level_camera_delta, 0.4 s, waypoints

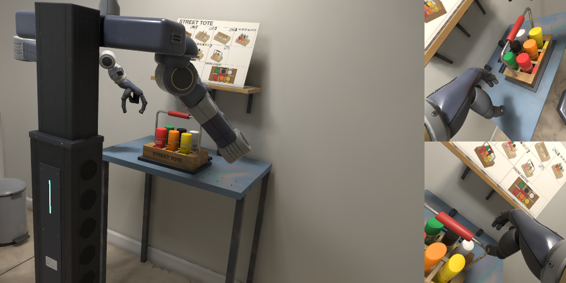R -35 197 1313, 15 90 40, 28 -43 86, 47, tips 15 16 124, 23 77 125, 6 77 125, -10 41 66, -22 39 59. L -324 257 1402, 0 100 -1, -87 -1 -50, 57, tips 15 -11 124, 24 -83 125, 6 -83 125, -10 -40 66, -22 -39 60. Base. Camera 460, 3 25 97, 99 -11 0

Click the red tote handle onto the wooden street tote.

R576510472473484508499t500500500i500500500m500500500r500500500l500501500 L501500499500500500501t500500500i501500500m500500500r500500500l500500499
